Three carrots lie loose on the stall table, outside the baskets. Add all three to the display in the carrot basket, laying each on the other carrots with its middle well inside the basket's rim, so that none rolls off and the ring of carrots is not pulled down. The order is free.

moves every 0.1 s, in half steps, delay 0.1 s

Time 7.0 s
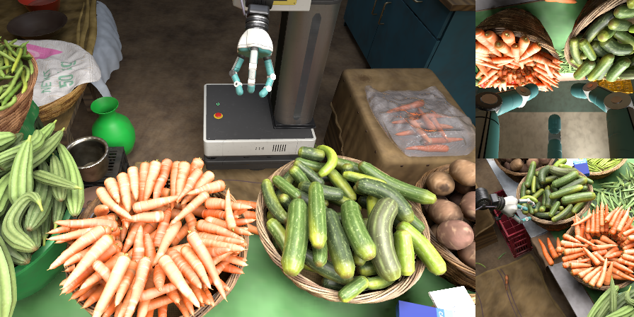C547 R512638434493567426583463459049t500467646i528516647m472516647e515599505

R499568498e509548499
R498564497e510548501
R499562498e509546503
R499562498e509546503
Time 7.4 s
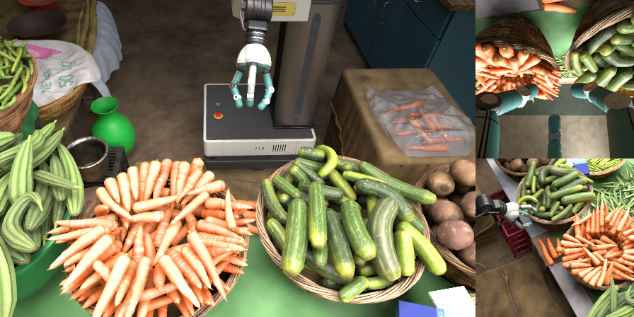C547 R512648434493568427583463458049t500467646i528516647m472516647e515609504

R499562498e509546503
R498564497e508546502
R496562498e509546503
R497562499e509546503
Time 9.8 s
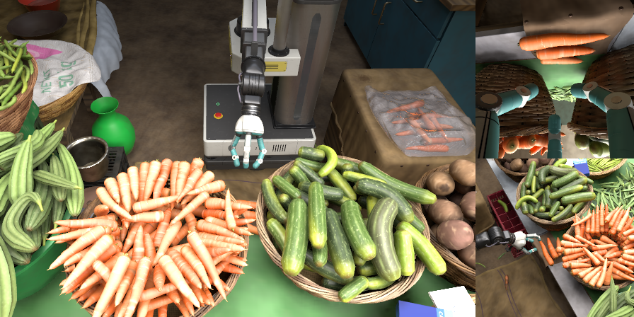C547 R512709434493568427583463458049t500467646i528516647m472516647e515669504

R499560498e508546505
R499556498e508546505
R499550498e507546507
R499542498e507540507
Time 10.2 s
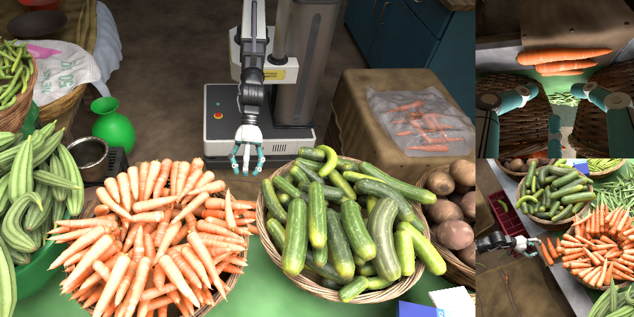C547 R512718434493568427583463458049t500467646i528516647m472516647e516679505

R499534498e506528506
R497524499e508516505
R498516501e508508505
hold
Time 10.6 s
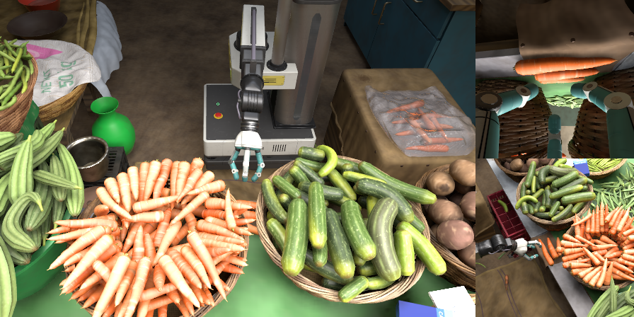C547 R512723434493567426583463459049t500467646i528516647m472516647e516683505

R499508498
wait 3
R499510498
R499512498
R499514498
hold
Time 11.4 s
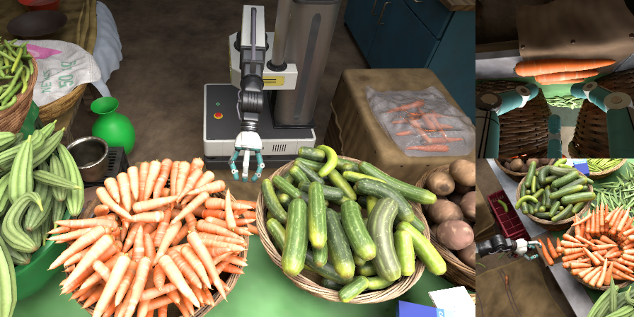C547 R512723434493567426583463459049t500467646i528516647m472516647e516683505

hold
hold
R519508485500502500500
R539510472
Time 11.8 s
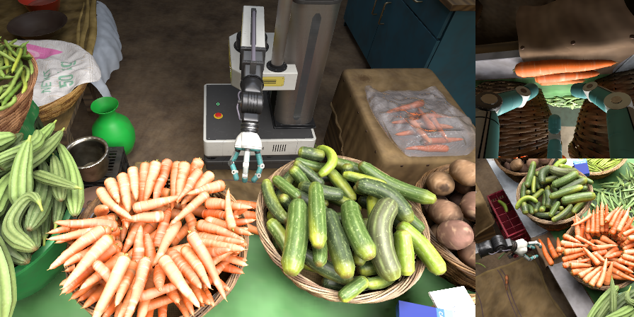C547 R512724434493567426583463459049t500467646i528516647m472516647e517683504

R555520460507504500500
R557534456518504498500
R548546460526504495500
R534552471533504495500
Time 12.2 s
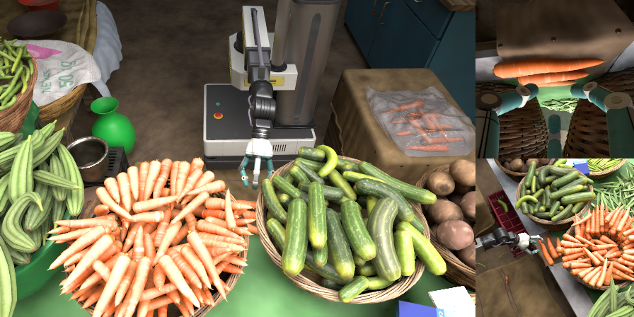C547 R523727426492573432582466454049t500467646i528516647m472516647e526683492

R520552483534502494500
R513548487534500494500
R506544491534500494500
R503542493536500496500
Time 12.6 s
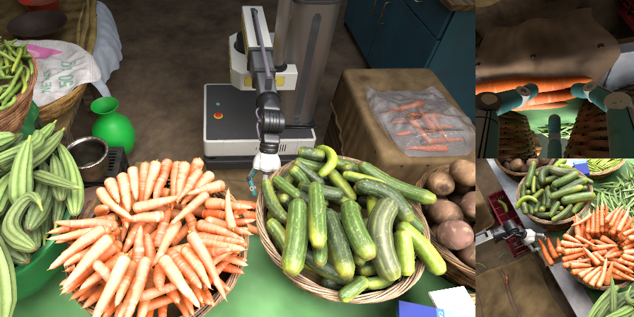C547 R528736424494587451580475446049t500467646i528516647m472516647e528683477

R501538497536500496500
R498532497534500494500
R487524499530500495500
R471518500524500496500
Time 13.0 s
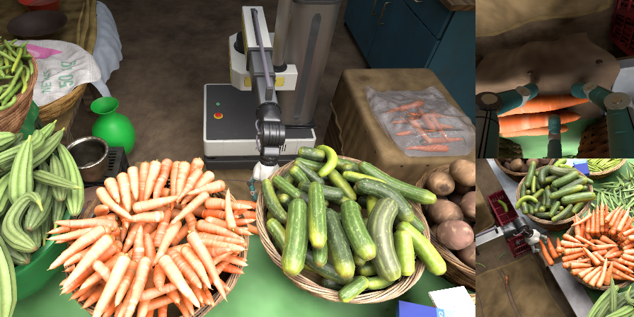C547 R528742424497596473579486441049t500467646i528516647m472516647e527684464

R452514503518500498500
R438514504515500497500
R437512505512500497500
R441512505509500499500
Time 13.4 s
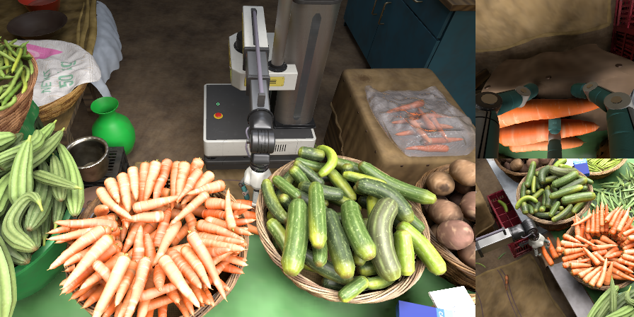C547 R518743425498599485579492439049t500467646i528516647m472516647e516683459

R453510504
R465510501
R481510500
hold
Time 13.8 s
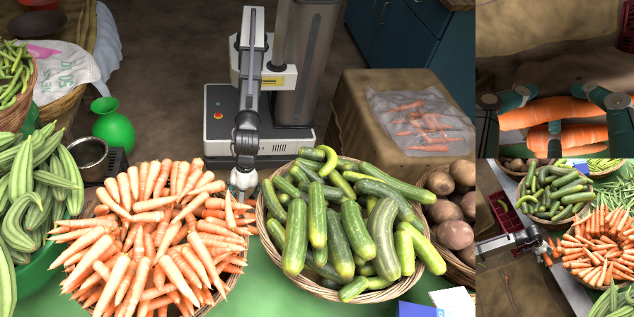C547 R509743426498599488579494439049t500467646i528516647m472516647e510683458

hold
hold
Rt500499500i501501500m505498501
hold
Rm505497501
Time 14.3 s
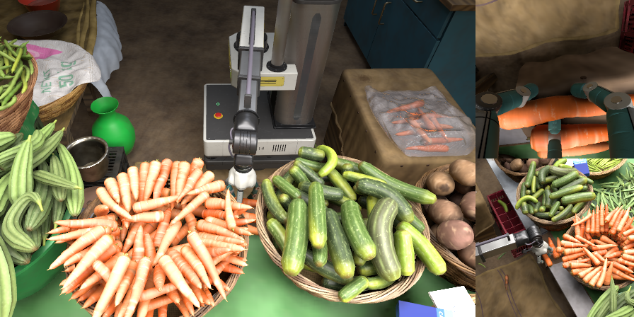C547 R509743426498599488579494439049t500467646i529516647m473516648e510683458

Rm504497501
Rm504497501
Rm504497501
Rm505497501
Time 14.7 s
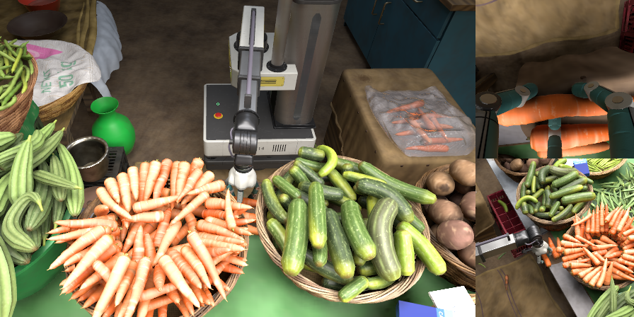C547 R509743426498599488579494439047t500466647i529517647m477513649e510683458

Rm505498501
Ri500500499m506498500
Rm507497499
Ri499501499
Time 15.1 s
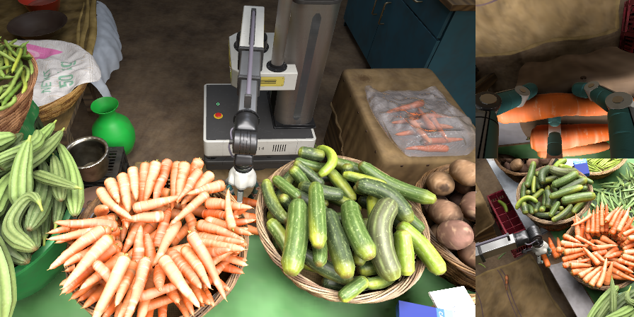C547 R509743426498599488579494439045t500466647i530517646m480512651e510683458

hold
R500510500497500499500i496502500
R499504503484500501500t500500501i495502501
R500498504469500503500i494502501
